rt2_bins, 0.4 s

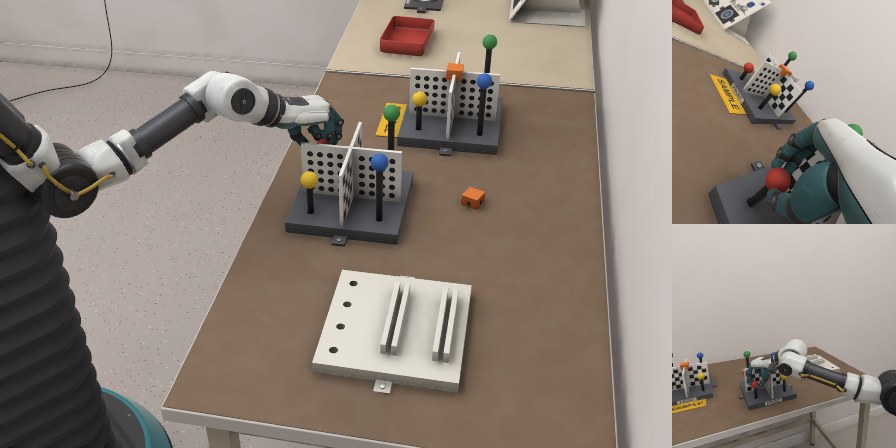R 615 -254 91, 34 -8 -94, 92 -17 35, 20, tips 15 28 124, 24 62 126, 6 63 126, -9 36 61, -21 41 52. Base. Camera -172 -1318 901, 48 63 -60, 78 -62 -3

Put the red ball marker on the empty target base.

0 128 128 123 131 130 128 241 128 128 128 128 128 128 128 128 128 128 128 128 128 128 128 128 128 128
